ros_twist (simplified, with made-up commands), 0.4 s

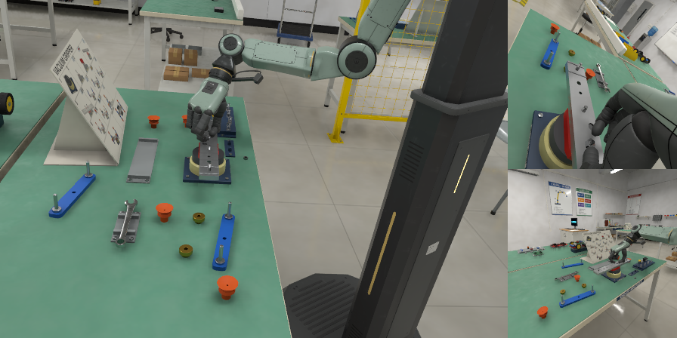R 326 418 887, -2 6 -100, -49 87 6, 9, tips 22 36 129, 23 76 130, 8 53 89, -13 48 80. Base. Camera -645 1004 1432, 69 -54 -48, -56 -82 11

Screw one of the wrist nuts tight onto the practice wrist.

twist: {linear: {x: -0.003, y: 0.002, z: 0.001}, angular: {x: 0.00, y: 0.00, z: 1.23}}
gripper: {position: 0.009}
thumb: {thumb_x: 0.000, thumb_y: 0.000, thumb_z: 0.000}
index: {index_x: 0.000, index_y: 0.000, index_z: 0.000}
middle: {middle_x: 0.000, middle_y: 0.000, middle_z: 0.000}
ring: {ring_x: 0.000, ring_y: 0.000, ring_z: 0.000}
cmd_vel: {linear: {x: 0.000, y: 0.000}, angular: {z: 0.000}}
